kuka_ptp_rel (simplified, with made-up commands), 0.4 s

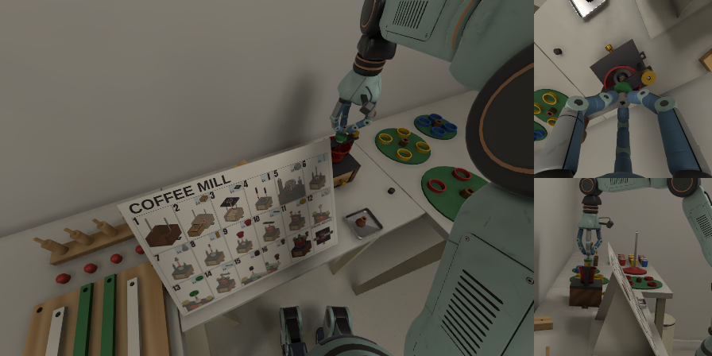R joints 1 14 76 0 79 -53, 500 -7 207, 0 0 -100, 61 79 0, 16, tips 0 -16 146, 13 8 146, -14 8 146. Torso joints 195. Camera 52 209 557, 61 0 -79, -1 -100 0

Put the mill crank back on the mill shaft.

PTP_REL {A1 0.00, A2 -0.02, A3 1.56, A4 0.00, A5 -1.54, A6 -0.01}
GRIP(1.1)
